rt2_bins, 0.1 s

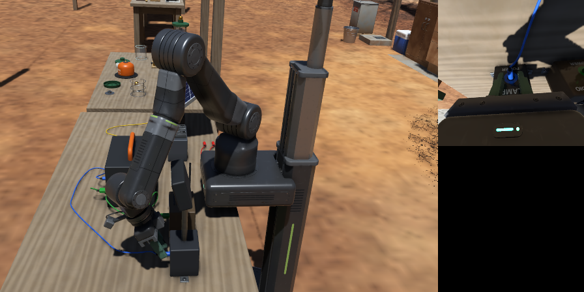R 311 333 61, -44 0 -90, 0 -100 0, 30. Base. Camera 305 1272 864, -13 -88 -45, -99 11 6

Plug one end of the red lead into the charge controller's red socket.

0 131 118 136 128 128 114 185 128 128 128
